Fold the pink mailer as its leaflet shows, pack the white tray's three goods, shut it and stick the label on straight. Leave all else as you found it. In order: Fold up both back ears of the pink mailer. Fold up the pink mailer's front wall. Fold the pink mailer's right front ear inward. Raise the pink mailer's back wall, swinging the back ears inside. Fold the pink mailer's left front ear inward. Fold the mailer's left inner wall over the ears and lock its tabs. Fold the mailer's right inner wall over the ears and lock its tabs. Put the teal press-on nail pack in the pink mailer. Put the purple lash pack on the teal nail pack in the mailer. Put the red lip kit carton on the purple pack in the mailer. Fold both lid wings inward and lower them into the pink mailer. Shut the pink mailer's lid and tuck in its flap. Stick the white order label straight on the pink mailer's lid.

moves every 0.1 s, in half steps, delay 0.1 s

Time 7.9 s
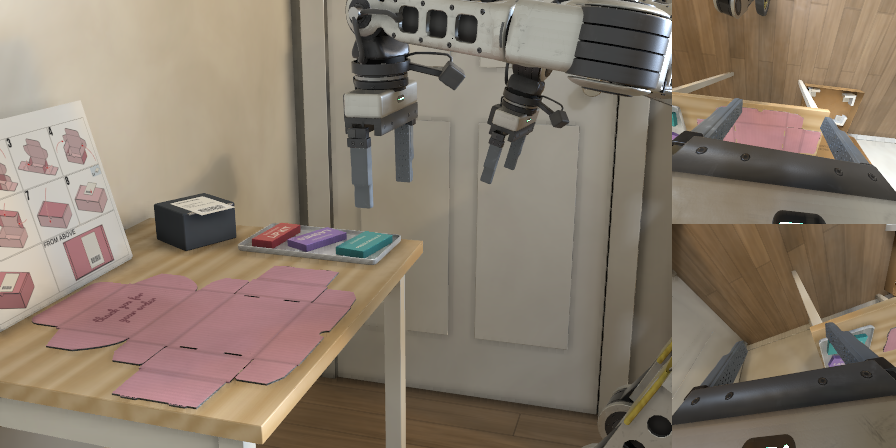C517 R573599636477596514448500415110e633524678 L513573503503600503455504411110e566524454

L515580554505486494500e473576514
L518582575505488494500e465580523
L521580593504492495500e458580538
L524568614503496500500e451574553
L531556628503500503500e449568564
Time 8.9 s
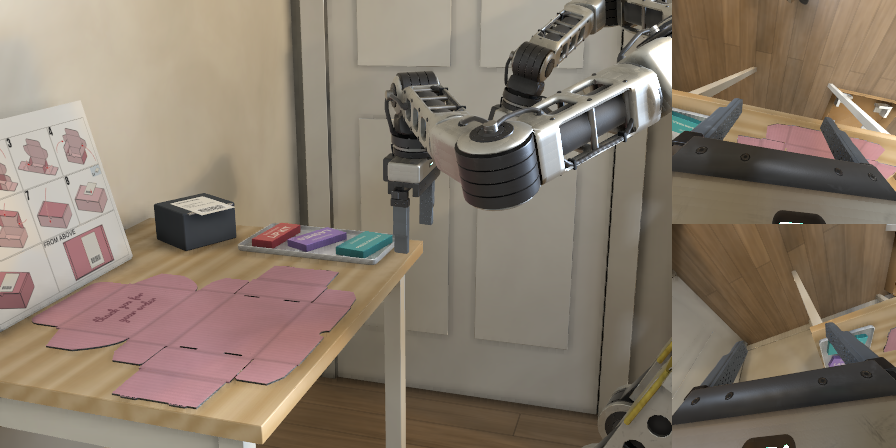C517 R573600636477596515448500415110e633524678 L528603558498600508460507409110e543558481

L545492598505512522500e466492584
L543488583506512521500e474486577
L538488566506510518500e480482567
L530490551503508515500e483480551
L520492535503506513500e491486539
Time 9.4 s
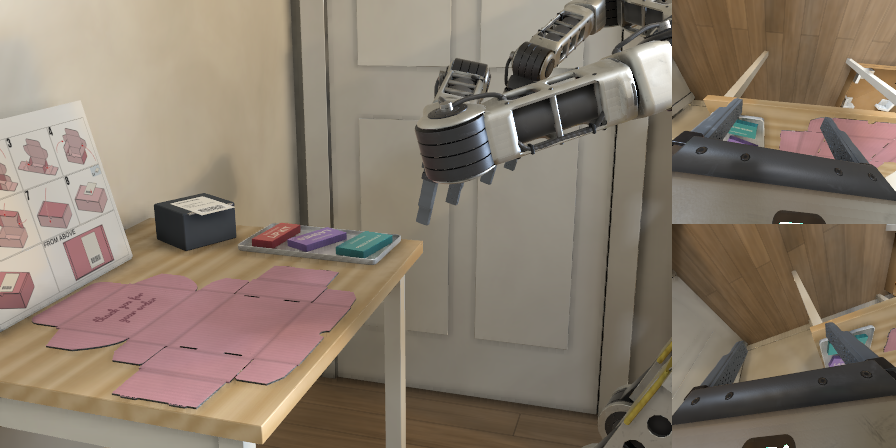C517 R573600636477596515448500415110e633524678 L539600581481597513450501413110e535556503

L513496522502504507500e495492522
L506498508
hold
L500500500
hold
R500500500500500500460 L500500500500500500480
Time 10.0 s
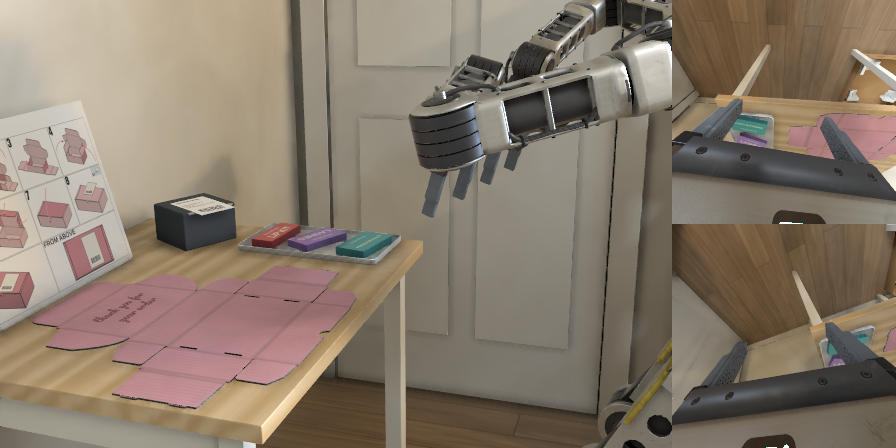C517 R573600636477596515448500415110e633524678 L542599585477596514448500415110e533554509

R500500500500500500460 L500500500502500501500
R500500500499500502460
R500498500499500502460
R500500500500500500460
R500500500500500500470
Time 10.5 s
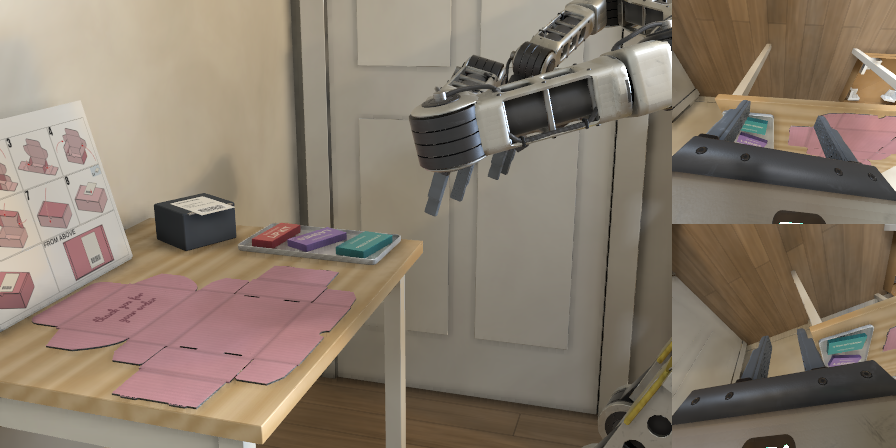C517 R573599637476596514448499415030e634524679 L542599585476596515448500415090e533554509

hold
hold
B500500503
B500500511
B500500521
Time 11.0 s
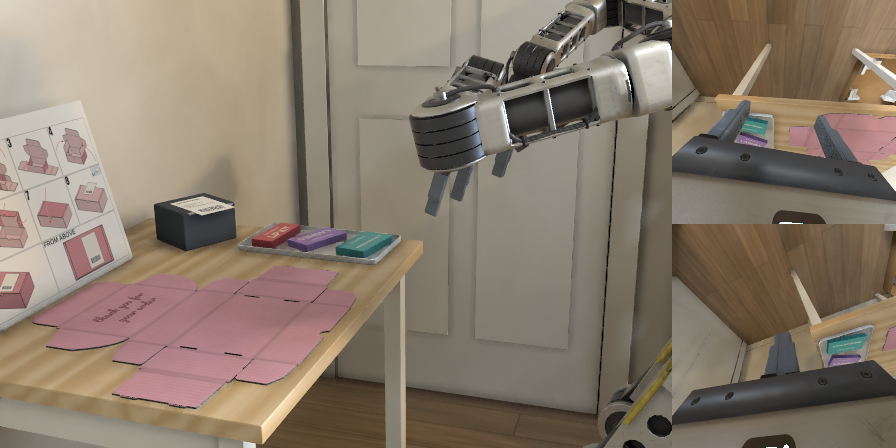C517 R573599636476596514448499415000e633524679 L542599585476596515448500415090e533554508

R498500499 L500500497 B500500532
B500500541
B500500550
R498500499 B500500558
B500500565
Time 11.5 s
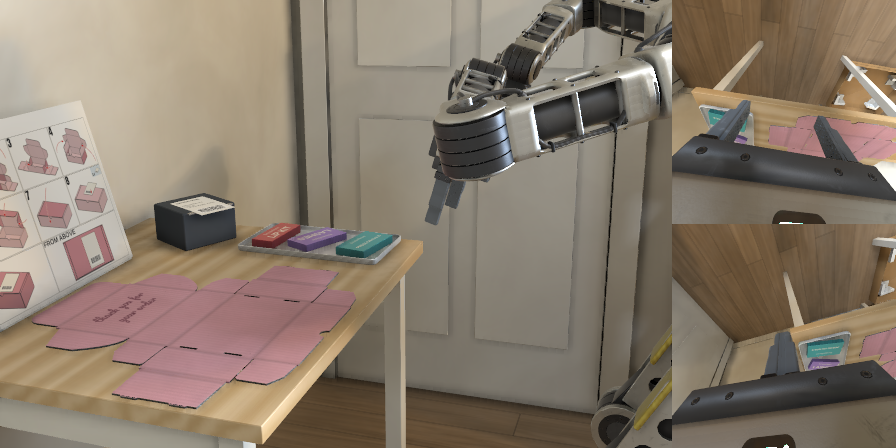C517 R563600627474596511459499409000e618524676 L539599572474596511459500409090e540554494

B500500570
L500500497 B500500575
B500500579
B500500581
B500500582
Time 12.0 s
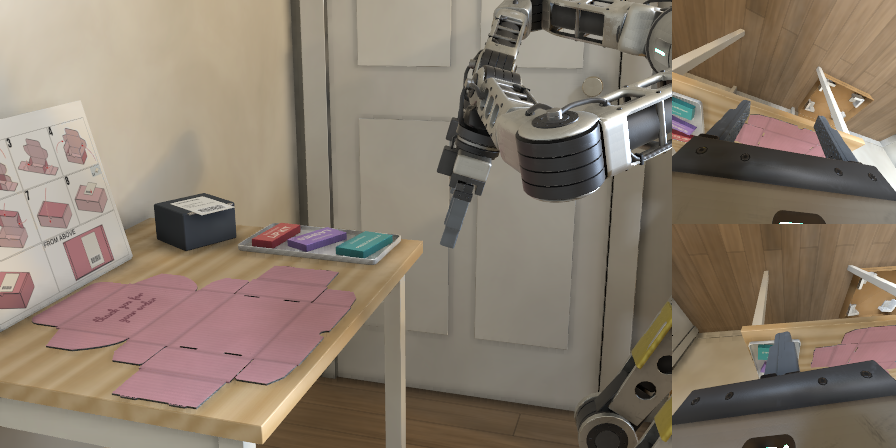C517 R548600602473596504485499401000e587524664 L539599543472596504485500401090e561554469

B500500581
B500500579
B500500576
B500500572
B500500566
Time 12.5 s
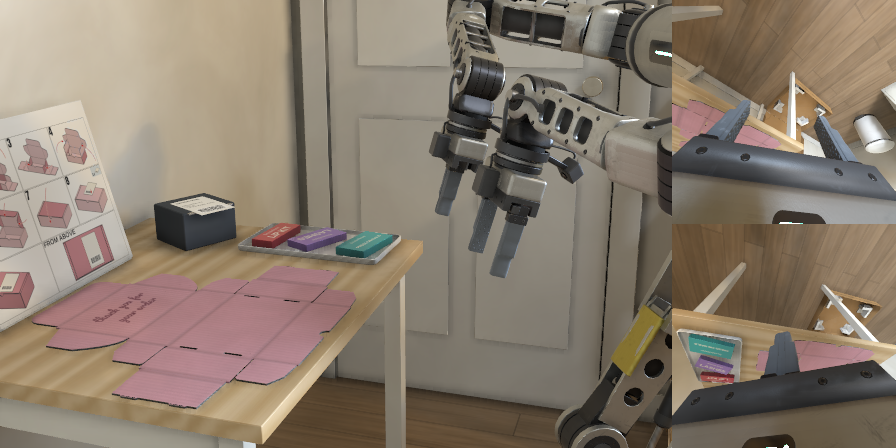C517 R539600572473596495515499401000e558524643 L548599512472596496515500401090e591554448

L499500502 B500500559
B500500551
B500500543
B500500534
B500500524
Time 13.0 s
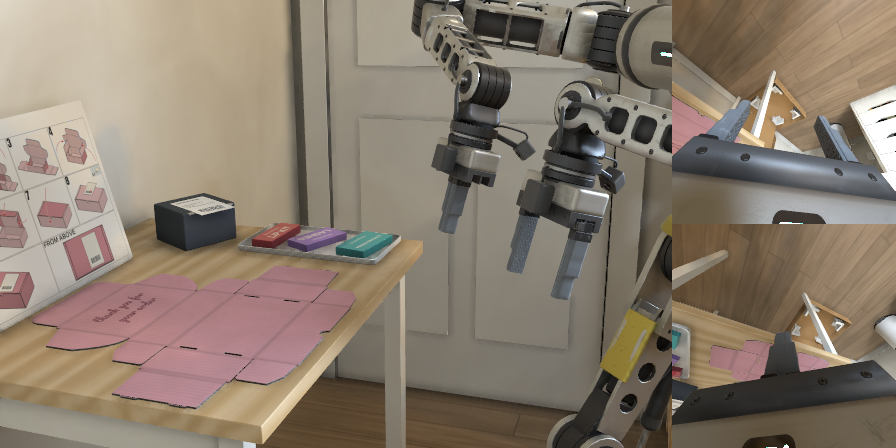C517 R538600549474596490535500406000e542524623 L560600493474596490535500406090e615554439

L499500502 B500500514
R500500503
hold
hold
hold
